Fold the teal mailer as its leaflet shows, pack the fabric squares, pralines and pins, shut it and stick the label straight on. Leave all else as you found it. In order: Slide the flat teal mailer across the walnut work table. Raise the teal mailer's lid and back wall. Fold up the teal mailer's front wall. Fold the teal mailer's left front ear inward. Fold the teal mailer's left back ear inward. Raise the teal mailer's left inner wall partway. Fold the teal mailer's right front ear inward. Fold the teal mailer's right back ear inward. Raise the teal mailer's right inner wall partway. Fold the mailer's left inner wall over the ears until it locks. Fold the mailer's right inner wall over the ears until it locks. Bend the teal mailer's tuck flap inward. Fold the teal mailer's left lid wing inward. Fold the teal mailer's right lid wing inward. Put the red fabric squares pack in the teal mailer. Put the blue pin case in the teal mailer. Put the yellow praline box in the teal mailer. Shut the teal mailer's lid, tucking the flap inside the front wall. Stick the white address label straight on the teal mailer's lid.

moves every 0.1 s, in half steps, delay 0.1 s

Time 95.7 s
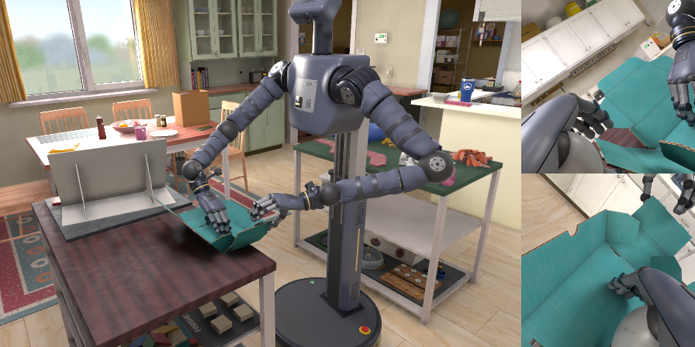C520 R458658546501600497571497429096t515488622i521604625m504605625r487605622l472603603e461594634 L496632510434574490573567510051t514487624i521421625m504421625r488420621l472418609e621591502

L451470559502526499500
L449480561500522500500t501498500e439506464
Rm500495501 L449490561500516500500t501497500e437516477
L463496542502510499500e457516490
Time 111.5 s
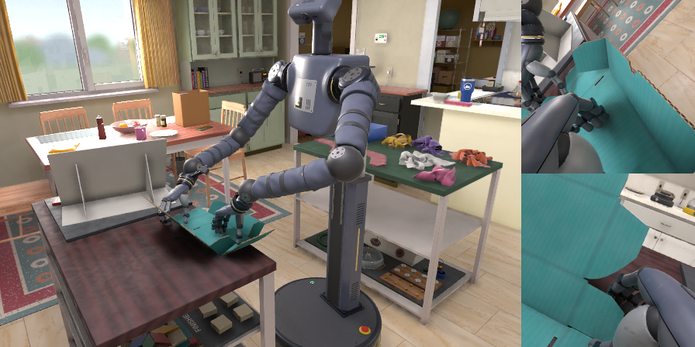C520 R422655551511591459429478433051t515514624i521580625m504580626r487580622l473582609e473606655 L470658531487599493559502419081t512503624i519405625m504410625r488408621l473406607e551579479

R532496537507480514500
R538494528512476518500
R535494513515472519500i501498500
R532496500517470518500
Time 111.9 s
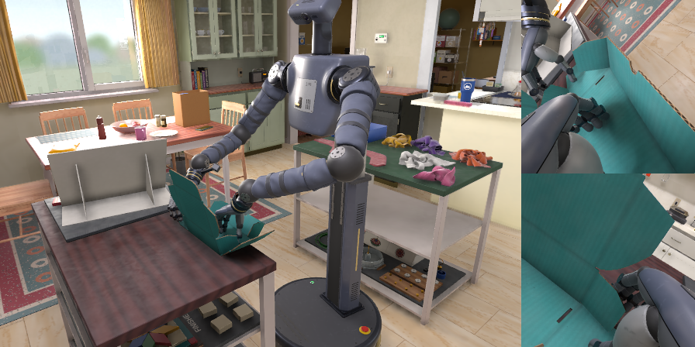C520 R430653559505594467444475421051t515514624i520581625m504580626r487580622l473582609e474604665 L470658531487599493559502419080t512503624i520404625m504410625r488408621l473406607e552579479

R525496491516470516500
R523496487514468514500i501498500 Lt503492501
R519496482512466514500
R519494478511464512500i501498500m501501499 Lt502490501
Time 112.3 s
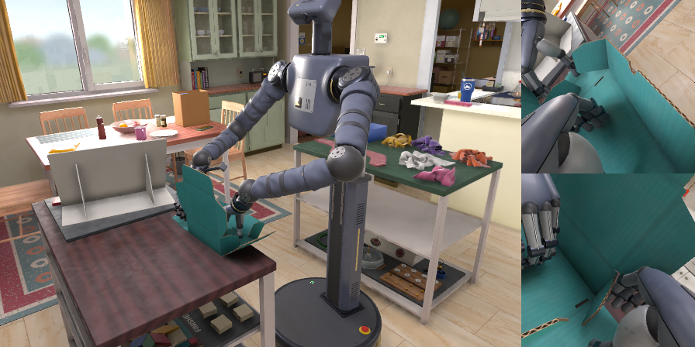C520 R435652559499598478466480408050t515514624i521579625m503578626r487580622l473582609e470600666 L470658531487599493559502419081t514504624i519406625m504410625r488408621l473406607e552579479

R514494474508464509500 Lt501488501
R509498474505464504500 Lt501487501i502505500
R507500467501462502500i501501500
R505502461500464500500i500502500 Li502506501
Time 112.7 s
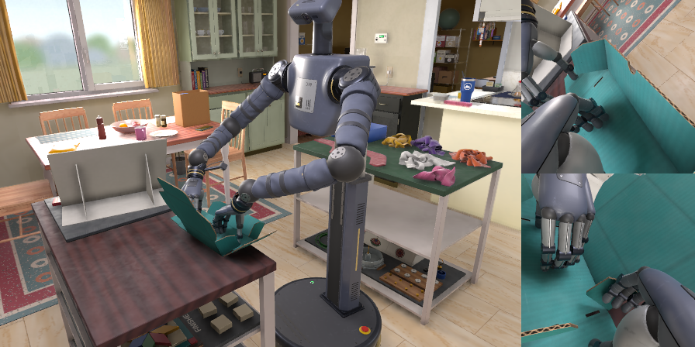C520 R438651554499599483494483402049t515514624i522577625m504579625r487580622l473582609e463595661 L470658531487599492560501420081t513504624i519405625m504410625r488408621l473406607e552579479

R503502472500478500500m500501501 Lt502489501
R500500493i499501500 Lt502490501i502505501
R498500518500502500500m500501501
R498498537500508500500
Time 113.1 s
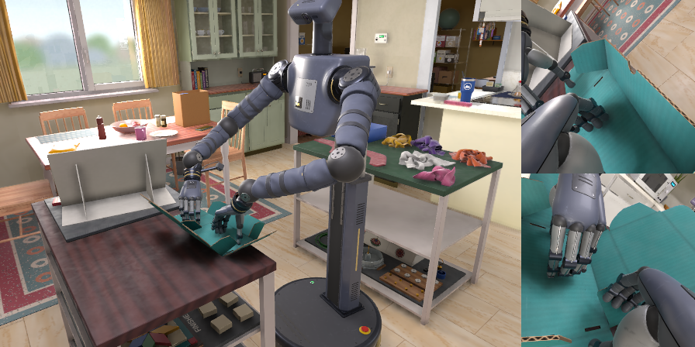C520 R440651550501598483507482402050t515514624i521579625m504579626r487580622l473582609e460594655 L470658531487599492560501420081t514504624i519405625m504410625r488408621l473406607e551579479

R498496544502508499500m500501500
R500494543502508499500
R499494542500508500500
R498496540499506498500m500499500 Lt502491501i502504501
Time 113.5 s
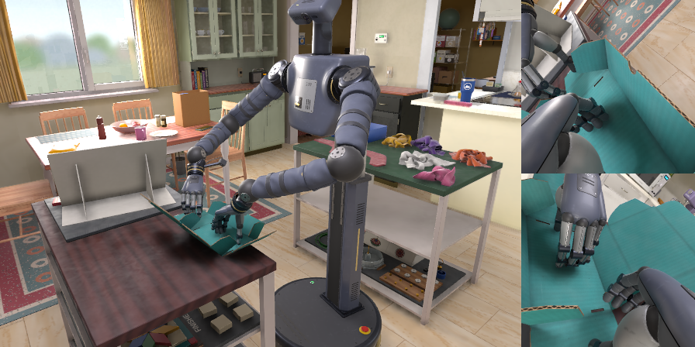C520 R440649560500599483501483401050t515514624i521579625m504580626r487580622l473582609e462593664 L470658531487599492559501420081t513504624i519405625m504410625r488408621l473406607e551579479

R498500526m500499500
R497500507500502500500 Lm500499500
hold
R497502495502500499500 Lt502490501i502505501
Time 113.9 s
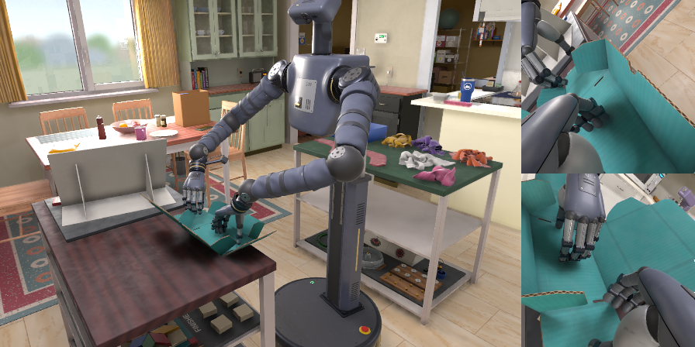C520 R440648565499598482498482402050t515514624i521579625m504579626r487580622l473582609e463592671 L470658531487599492559501420081t513504624i519405625m504409625r488408621l473406607e551579479

hold
hold
R489500519 Lt502489501m500501500
R482496538497502499500 L509524499
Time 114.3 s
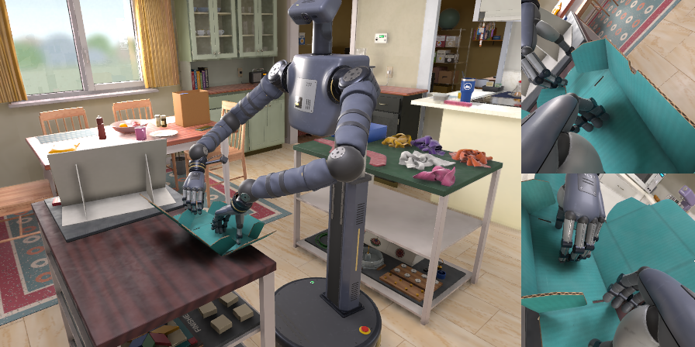C520 R440648565500598483499483402050t515514624i521579625m504579626r487580622l473582609e463592670 L470658531487599492559501420081t513503624i519405625m504409625r488408621l473406607e551579479

R492498539482508505500 L510520501502504499500
R507502532468514509500 L510514501502508499500
R514502529462516511500 L511514502502510499500
R517502529460516512500 L510514501503510501500t502493501m500499500
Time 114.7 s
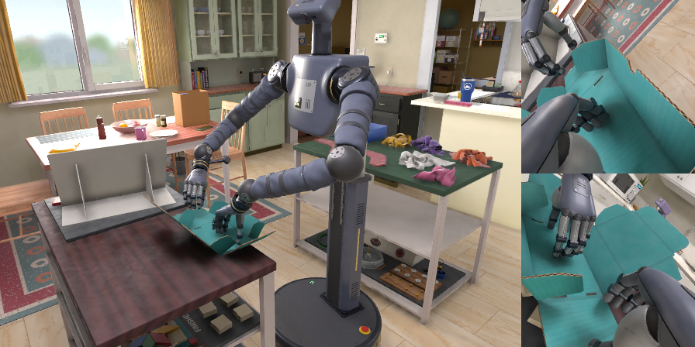C520 R439647572493594467493466406050t515514624i521579625m504579626r487580622l473582609e467591681 L470658531488599493557501418079t514501624i520405625m504410625r488408621l473406607e552579479

R515504526463516510500e574530542 L510514501503510501500i501504500
R513506523468516507500 L509514499502510499500t502495501i501503500
R514506522470516506500 L508514502502510499500
R519506528467520505500 L507516500t501496500
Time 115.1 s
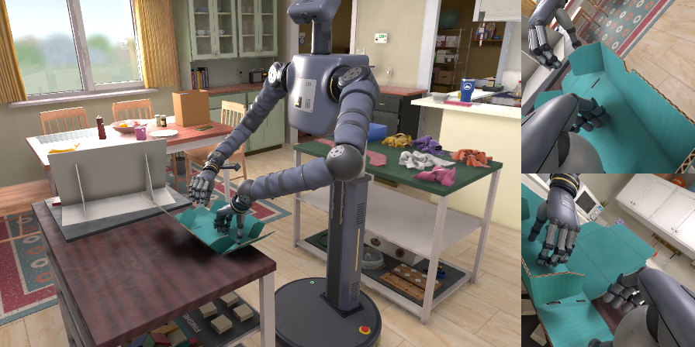C520 R442647577483581444485442420050t515514624i521579625m504579626r487580622l473582609e484598690 L471658532487599494551501414077t514500624i520407625m504409625r488408621l473406607e551578479

R521508539463524503500 L508520497i501501500m500499500
R522514543469528501500e658550452 L505522497502498499500t501497500
R520522540477530498500e627528453 L503526498502492499500t501497501
R512536533489534495500e603516455
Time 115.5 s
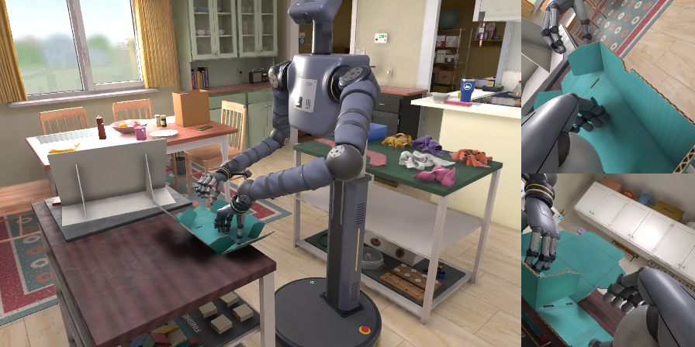C520 R446648586469566431472425440050t515514624i521579625m504579626r487580622l473582609e520613684 L471658532487599494551501414077t513500624i521407625m504408625r488408621l473406607e551578479

R504548528502538492500
R497554521515538490500 L504526495
R496550515525534491500
R496532508520522494500
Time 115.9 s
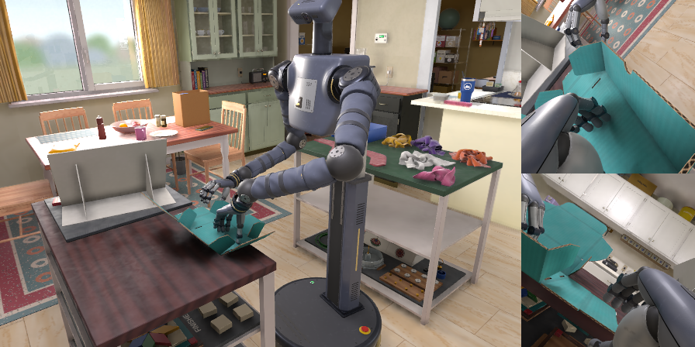C520 R447658593455570445453429448050t515514624i521579625m504579626r487580622l473582609e538615675 L471658532487599494552502415078t513501624i521408625m504408625r488408621l473406607e551579479

hold
hold
hold
hold
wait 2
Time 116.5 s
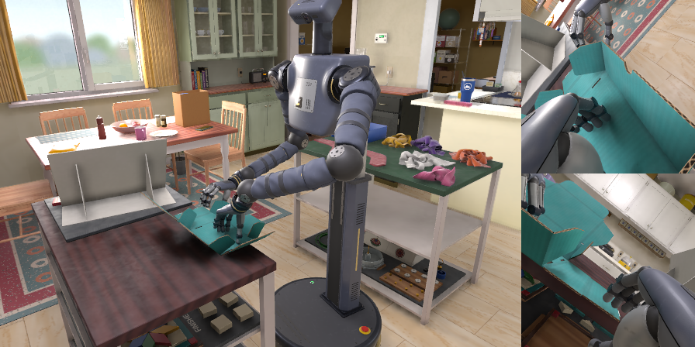C520 R447661594453574452448433447050t515514624i521579625m504579626r487580622l473582609e541615674 L471658532487599494552502415078t513501624i521408625m504408625r488408621l473406607e551579479

R495502496
hold
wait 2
R474500483500498500500
R450500468
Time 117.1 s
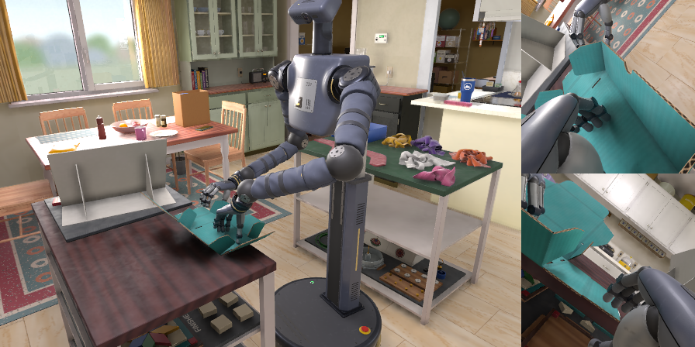C520 R447661594453574452448433447050t515514624i521579625m504579626r487580622l473582609e540615674 L471658532487599494552502415078t513501624i521408625m504408625r488408621l473406607e551579479

R439500464500496500500
R444494467
R466464477502490499500
R488432486502482499500
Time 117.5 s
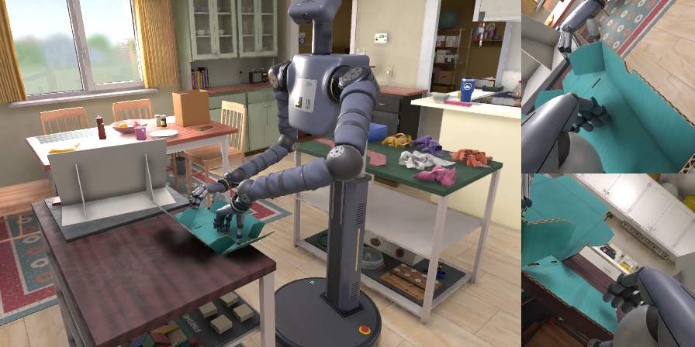C520 R436660587454574451450433446050t515514624i521579625m504579626r487580622l473582609e527618672 L471658532487599494552502415078t513501624i521408625m504408625r488408621l473406607e551579479

R502422484499478498500
R507424474499474498500
R514428464500472500500
R522432457500474500500e404440528
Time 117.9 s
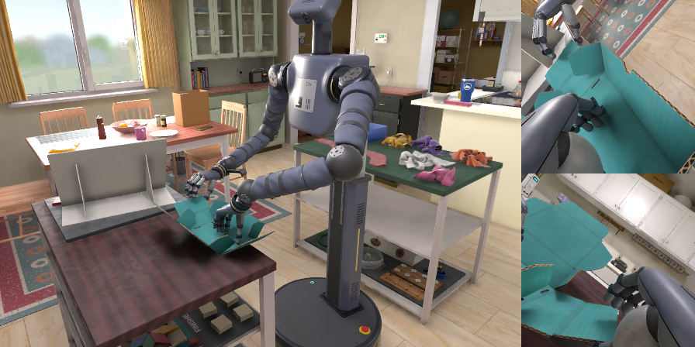C520 R436644583463574444459433438051t515513624i521579625m504579626r487580622l473582609e503606691 L471658532487599494552502415078t513501624i521408625m504408625r488408621l473406607e551579479

R529442449500474500500t500502500e416450511
R534450446500472500500e421454497
R539460443501474497500e427462484
R543470438501476497500e432470474
